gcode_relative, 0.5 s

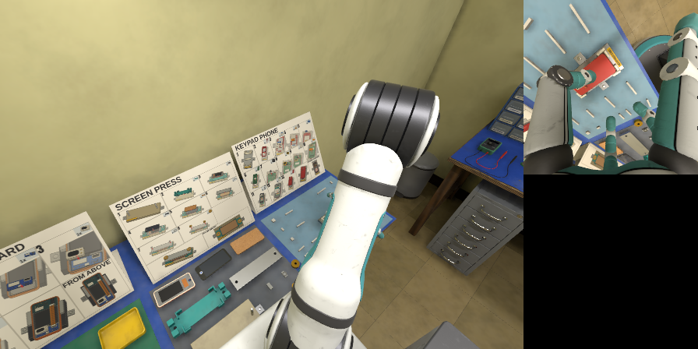R 265 -424 114, 0 -1 -100, -2 100 -1, 79, tips 0 -48 147, 111 -36 131, 28 38 146, -28 38 146, -113 -36 129. Base. Camera 7 135 850, 58 -43 -69, -60 -80 0

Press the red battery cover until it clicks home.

G91 G1 X-31.8 Y26.2 Z48.6 A0.0 B0.0 C0.0 S84.7
